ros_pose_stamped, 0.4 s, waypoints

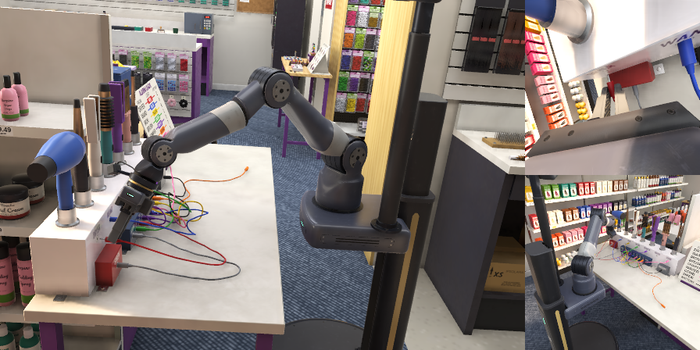R 652 420 115, 39 38 -84, 1 -91 -41, 11. Base. Camera 350 1421 661, -3 -94 -35, -100 0 7
pose: {position: {x: 0.6518, y: 0.4202, z: 0.1150}, orientation: {x: -0.958, y: 0.037, z: -0.196, w: 0.205}}
gripper: {position: 0.0107}
base: {forward: 0.0000, left: 0.0000, turn_left: 0.000}

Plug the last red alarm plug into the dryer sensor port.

pose: {position: {x: 0.6627, y: 0.4200, z: 0.1147}, orientation: {x: -0.958, y: 0.041, z: -0.197, w: 0.204}}
gripper: {position: 0.0000}
